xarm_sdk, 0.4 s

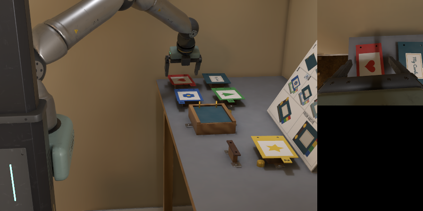R 609 -496 61, 47 2 -88, 4 -100 0, 110. Base. Camera -1010 -226 535, 93 -10 -35, -11 -99 0
arm.set_servo_cartesian([608.5, -496.2, 60.7, -180.0, -28.3, 2.4])
arm.set_gripper_position(850)
base.move(0.0, 0.0, 0.0)

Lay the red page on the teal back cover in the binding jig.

arm.set_servo_cartesian([607.6, -493.5, 41.7, -179.9, -28.2, 1.8])
